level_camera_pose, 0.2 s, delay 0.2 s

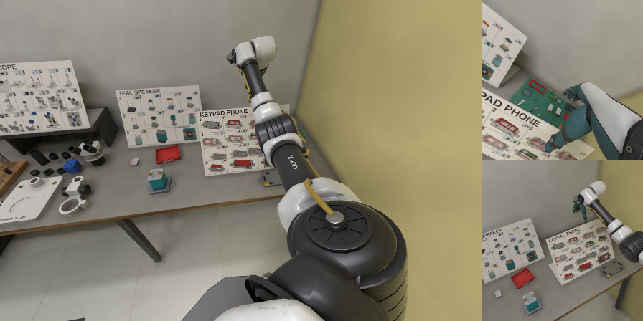R 40 374 782, -2 100 3, -13 -4 99, 96, tips 15 -12 123, 21 106 124, 4 106 125, -13 107 122, -28 104 102. Base. Head -48 45. Camera 703, 0 71 70, 100 0 0
R510594446498600503487496599096t500500500i500500500m500500500r500500500l500500500 B500500500 E500500

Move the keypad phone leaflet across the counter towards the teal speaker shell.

R505594444500600500485500599096
